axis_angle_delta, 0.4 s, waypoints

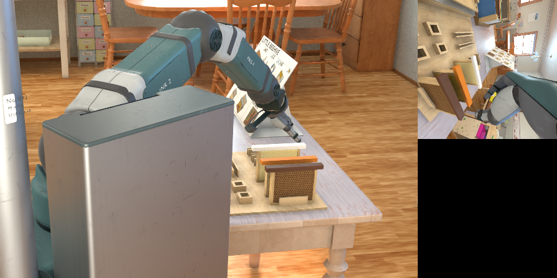R 262 -775 207, -36 -55 -76, 84 -54 0, 18, tips 15 24 125, 16 70 125, 7 44 74. Base. Camera -691 468 804, 66 -65 -37, -69 -72 2

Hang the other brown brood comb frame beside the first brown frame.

position: 0.0 0.0 0.0; rotation: -0.05 0.87 -0.50 0.1; gripper: 1.8; thumb: 0.0 0.0 0.0; index: 0.0 0.0 0.0; middle: 0.0 -0.1 -0.1
base: -1.3 0.0 0.0
